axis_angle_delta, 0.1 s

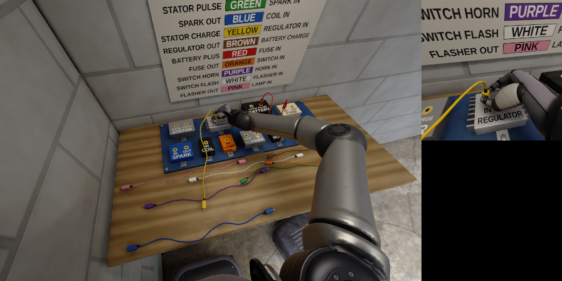R 676 -176 71, 40 66 -63, 86 -51 1, 3, tips 14 28 104, 13 49 105, 6 38 52, -9 37 47. Base. Head -14 52. Camera 124 -20 613, 60 -15 -78, -25 -97 0

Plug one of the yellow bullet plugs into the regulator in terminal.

position: 0.0 0.0 -0.3; rotation: 0.09 1.00 0.02 0.2; gripper: 0.0; thumb: 0.0 1.2 -0.4; index: 0.2 -1.2 -0.4; middle: 0.0 -0.1 0.1; ring: 0.0 0.0 0.0
base: 0.0 0.0 0.0
